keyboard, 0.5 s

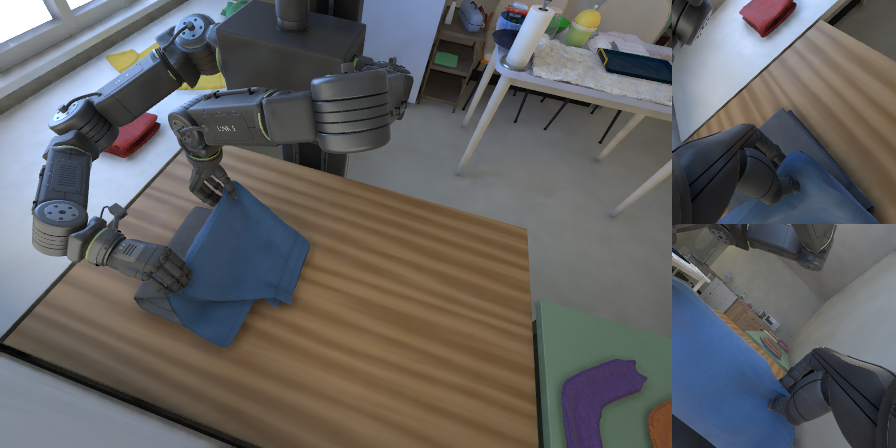R -236 557 281, 51 85 -13, 83 -52 -20, 1, tips 15 30 104, 18 45 106, 2 42 107, -11 39 103, -24 40 92. L -196 558 482, 51 85 -12, 83 -52 -20, 3, tips 12 -25 105, 18 -41 105, 3 -41 106, -11 -40 103, -23 -40 92. Base. Camera 712, 6 80 60, 100 -7 0

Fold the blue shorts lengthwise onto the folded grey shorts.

R> a6 f10 w4 l1 x1 L> a6 f9 w3 l1 x3
